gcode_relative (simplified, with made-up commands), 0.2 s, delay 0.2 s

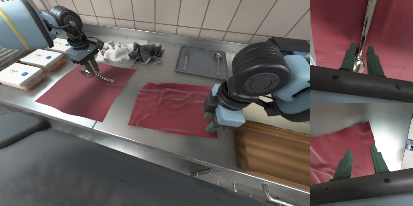R 402 -99 55, 0 1 -100, -99 -14 0, 36. L 531 433 38, 0 0 -100, -100 5 0, 22. Base. Head 17 54. Camera 194 22 391, 56 17 -81, 30 -95 0

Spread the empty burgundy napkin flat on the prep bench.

T2 G91 G1 X-0.7 Y-1.6 Z8.5 A-0.1 B0.0 C0.5 S25.1
